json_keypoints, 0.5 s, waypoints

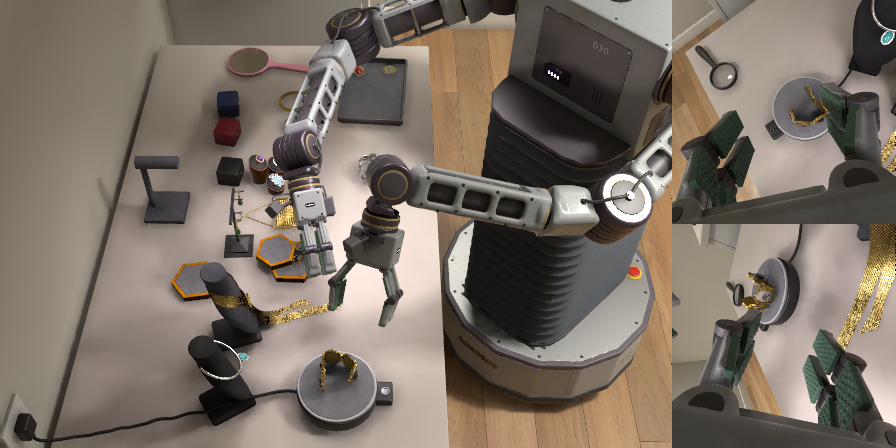R 757 -89 126, 41 71 -58, -29 -50 -82, 57. L 812 84 222, 53 26 -81, 43 -90 -1, 80. Camera 1389 686 1432, -42 -49 -76, -73 68 -2
{"right": {"points": [708.4, -173.4, 195.0, 768.2, -69.2, 157.0, 746.1, -107.8, 94.3]}, "left": {"points": [748.9, 52.8, 318.9, 833.5, 38.3, 221.2, 790.8, 129.0, 222.2]}}

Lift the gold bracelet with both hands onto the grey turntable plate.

{"right": {"points": [700.1, -188.0, 215.3, 759.4, -83.6, 177.3, 737.4, -122.2, 114.6]}, "left": {"points": [749.3, 52.6, 318.7, 833.9, 37.8, 220.9, 791.0, 129.1, 221.9]}}
